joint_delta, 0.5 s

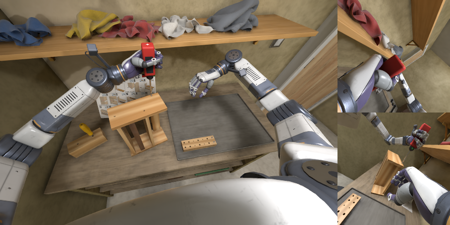R joints 51 50 -40 74 123 -94 -69, 519 -265 312, -20 39 -90, 2 92 39, 30, tips 15 24 124, 21 69 125, 4 69 126, -12 70 122, -28 72 109. L joints 61 31 -62 99 134 -19 25, 529 -89 514, -40 -91 9, -91 39 -9, 0, tips 20 -41 118, 21 -54 120, 6 -43 118, -11 -41 111, -28 -60 110. Torso joints 872. Base. Head -14 52. Camera 120 -18 736, 60 -15 -79, -24 -97 0

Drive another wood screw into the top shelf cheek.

R502497499494499498498501t500500500i500500500m500500500r500500500l500500500 L475486520488507484477500t500462475i499520492m500502499r500501499l505503499 B500500500 E501500
